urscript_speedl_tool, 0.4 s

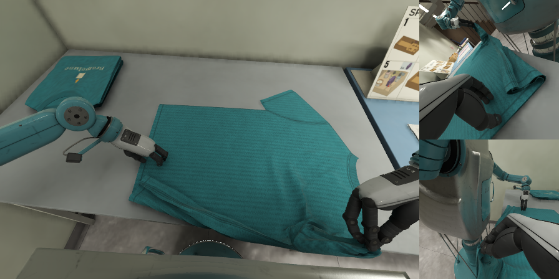R 267 336 22, -8 77 -64, -98 6 20, 0, tips 14 40 125, 21 46 124, 5 50 126. L -178 473 240, 4 100 5, -99 3 12, 35, tips 15 -22 124, 21 -72 125, 4 -72 125. Base. Head 3 56. Camera 493, 0 83 56, 100 0 0

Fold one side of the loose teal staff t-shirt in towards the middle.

speedl(in_tool([0.000, 0.000, 0.000, 0.00, 0.00, 0.00]), a=5) # right
rq_move(255) # right
set_thumb([0.000, 0.000, 0.000]) # right
set_index([0.000, 0.000, 0.000]) # right
set_middle([0.000, 0.000, 0.000]) # right
speedl(in_tool([0.000, 0.000, 0.004, 0.00, 0.00, 0.00]), a=5) # left
rq_move(161) # left
set_thumb([0.000, 0.000, 0.000]) # left
set_index([0.000, 0.000, 0.000]) # left
set_middle([0.000, 0.000, 0.000]) # left
set_base([0.000, 0.000, 0.000])
set_head([0.00, 0.00])
